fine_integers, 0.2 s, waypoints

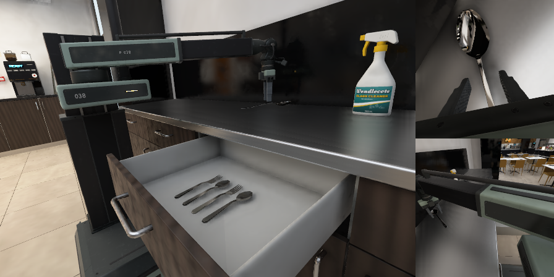R 399 758 229, 0 0 -100, 76 -65 0, 55. Camera 1064 -141 350, -78 56 -28, 60 79 -8
39858,75768,22908,28532,13137,-44,5479

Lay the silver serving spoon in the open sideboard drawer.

39856,75775,20993,28584,13097,4,5479
